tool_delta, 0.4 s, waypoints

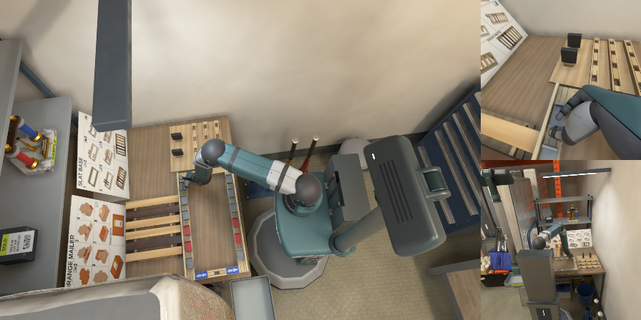R -347 1577 547, -55 73 -41, -5 47 88, 7, tips 15 30 124, 16 60 125, 7 44 70. Base. Camera 1640, -3 91 40, 100 3 0

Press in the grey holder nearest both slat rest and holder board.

R513492484500496494514t500492500i499512501m500500503 B500500500
